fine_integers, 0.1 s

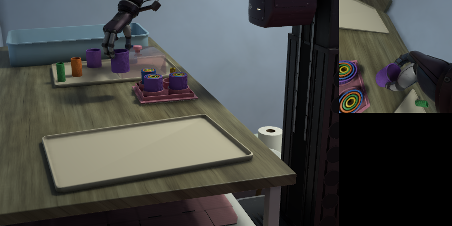R 536 -13 132, 1 0 -100, 84 54 1, 47, tips 12 10 105, 20 70 105, 5 69 105, -8 36 47, -18 35 43. Base. Camera 749 1438 475, -23 -91 -34, -97 25 -2
53639,-1349,13239,15023,27505,104,4713,1243,984,10457,2007,6993,10520,488,6920,10534,-815,3556,4730,-1823,3459,4296,0,0,0

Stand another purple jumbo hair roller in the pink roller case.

48293,-2108,14297,13490,28419,10,3272,1361,2203,10349,1900,6391,10561,495,6206,10423,-820,3569,4709,-1797,3462,4295,-6,1,0
